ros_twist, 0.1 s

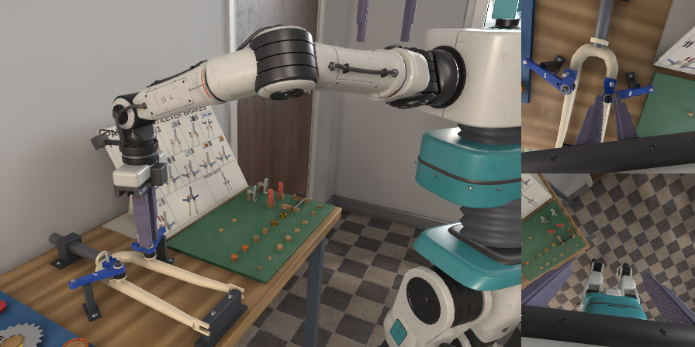R 365 73 469, 0 0 -100, 0 -100 0, 128. L 169 726 99, 0 0 -100, 88 -48 0, 18. Base. Camera -550 754 513, 87 -32 -37, -34 -94 1

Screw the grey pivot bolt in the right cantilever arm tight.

right_twist: {linear: {x: 0.000, y: 0.000, z: 0.000}, angular: {x: 0.00, y: 0.00, z: 0.00}}
right_gripper: {position: 0.128}
left_twist: {linear: {x: -0.002, y: 0.002, z: 0.006}, angular: {x: 0.00, y: 0.01, z: 2.03}}
left_gripper: {position: 0.018}
cmd_vel: {linear: {x: 0.000, y: 0.000}, angular: {z: 0.00}}
